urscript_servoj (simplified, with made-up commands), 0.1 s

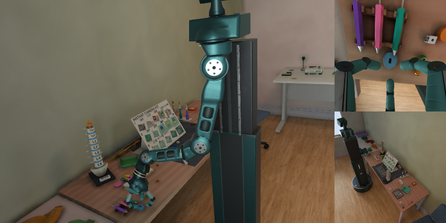R joints 70 7 75 33 -56 122, 259 -339 24, 0 0 -100, -91 42 0, 47, tips 0 -32 137, 27 16 137, -27 16 137. Torso joints 768. Base. Camera 991 380 841, -78 -53 -33, -53 84 -12
servoj([1.2168, 0.1199, 1.3040, 0.5841, -0.9730, 2.1352])
rq_move(174)
set_thumb([0.000, -0.032, 0.137])
set_index([0.027, 0.016, 0.137])
set_middle([-0.027, 0.016, 0.137])
set_torso([0.768])
set_base([0.000, 0.000, 0.0000])

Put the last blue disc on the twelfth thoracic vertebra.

servoj([1.2166, 0.1388, 1.2190, 0.6105, -0.9176, 2.0887])
rq_move(173)
set_index([0.028, 0.015, 0.137])
set_middle([-0.028, 0.016, 0.137])
